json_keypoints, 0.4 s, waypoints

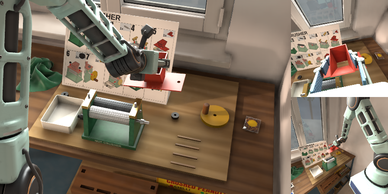R 632 74 275, 77 16 -62, 28 -96 10, 71. Base. Camera -100 -344 948, 61 37 -70, 52 -85 0
{"arm": {"points": [539.0, 55.2, 349.4, 619.0, 117.6, 271.0, 644.0, 31.1, 279.9]}, "base": [0.0, 0.0, 0.000]}

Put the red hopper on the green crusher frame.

{"arm": {"points": [467.5, 112.9, 347.5, 545.3, 174.8, 269.4, 568.0, 98.6, 272.1]}, "base": [0.0, -0.1, 0.000]}
